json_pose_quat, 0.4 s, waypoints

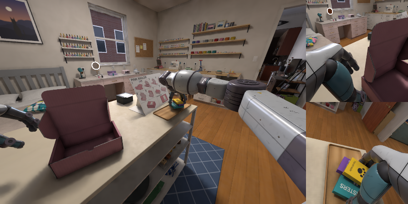R 888 -599 846, 0 1 -100, -20 -98 0, 90, tips 21 4 154, 30 114 155, 6 115 155. L 742 210 957, 1 -51 -86, -98 18 -11, 62, tips 22 -16 153, 30 -99 155, 6 -99 154. Base. Head -28 23. Camera 280 -45 1198, 81 -44 -39, -48 -88 0
{"right": {"position": [0.888, -0.599, 0.846], "rotation": [0.003, -0.995, 0.103, 0.002], "gripper": 0.090, "thumb": [0.021, 0.004, 0.154], "index": [0.030, 0.114, 0.155], "middle": [0.006, 0.115, 0.155]}, "left": {"position": [0.742, 0.210, 0.957], "rotation": [0.163, 0.606, -0.750, 0.208], "gripper": 0.062, "thumb": [0.022, -0.016, 0.153], "index": [0.030, -0.099, 0.155], "middle": [0.006, -0.099, 0.154]}, "base": [0.000, 0.000, 0.000], "head": [-0.495, 0.399]}

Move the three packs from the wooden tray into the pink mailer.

{"right": {"position": [0.868, -0.565, 0.883], "rotation": [0.002, -1.000, 0.013, 0.001], "gripper": 0.075, "thumb": [0.022, 0.022, 0.153], "index": [0.030, 0.103, 0.156], "middle": [0.006, 0.108, 0.154]}, "left": {"position": [0.741, 0.211, 0.958], "middle": [0.006, -0.098, 0.154]}, "head": [-0.493, 0.399]}
